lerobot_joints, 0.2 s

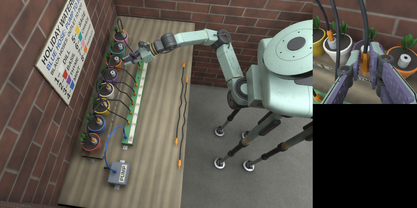R joints 73 102 -66 105 -94 49 24, 854 -79 201, 85 28 -44, 31 -95 0, 14. Torso joints 490. Base. Camera 601 621 1131, 6 -45 -89, -99 -13 0
{"j1.pos": 73.3, "j2.pos": 101.7, "j3.pos": -65.7, "j4.pos": 104.8, "j5.pos": -94.2, "j6.pos": 49.2, "j7.pos": 24.1, "grip.pos": 11, "t1.pos": 490.4, "forward.pos": 0.0, "left.pos": 0.0, "turn_left.pos": 0.0}

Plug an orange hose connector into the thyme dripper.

{"j1.pos": 69.2, "j2.pos": 97.9, "j3.pos": -70.1, "j4.pos": 104.2, "j5.pos": -110.4, "j6.pos": 40.1, "j7.pos": 33.1, "grip.pos": 0, "t1.pos": 490.4, "forward.pos": 0.0, "left.pos": 0.2, "turn_left.pos": 0.0}
